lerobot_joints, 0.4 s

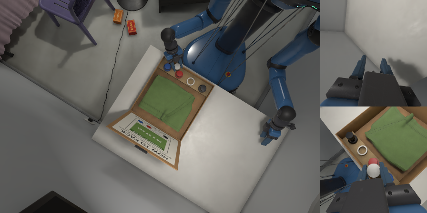R joints 28 -10 126 39 -107 -70, 398 -230 124, 33 51 -80, 84 -54 0, 35. L joints 22 1 125 3 -87 -95, 513 380 183, 60 19 -78, -75 -22 -63, 44. Torso joints 676. Base. Camera 704 -166 1445, -4 -2 -100, -51 86 0
{"right_j1.pos": 27.6, "right_j2.pos": -9.9, "right_j3.pos": 125.8, "right_j4.pos": 39.1, "right_j5.pos": -107.3, "right_j6.pos": -69.9, "right_grip.pos": 37, "left_j1.pos": 22.3, "left_j2.pos": 1.3, "left_j3.pos": 125.0, "left_j4.pos": 3.1, "left_j5.pos": -87.4, "left_j6.pos": -94.9, "left_grip.pos": 46, "t1.pos": 676.2, "forward.pos": 0.0, "left.pos": 0.0, "turn_left.pos": 0.0}

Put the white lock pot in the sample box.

{"right_j1.pos": 17.2, "right_j2.pos": -7.0, "right_j3.pos": 122.5, "right_j4.pos": 39.7, "right_j5.pos": -108.6, "right_j6.pos": -71.6, "right_grip.pos": 34, "left_j1.pos": 22.3, "left_j2.pos": 1.3, "left_j3.pos": 125.0, "left_j4.pos": 3.1, "left_j5.pos": -87.4, "left_j6.pos": -94.9, "left_grip.pos": 46, "t1.pos": 676.2, "forward.pos": 0.0, "left.pos": 0.0, "turn_left.pos": 0.0}
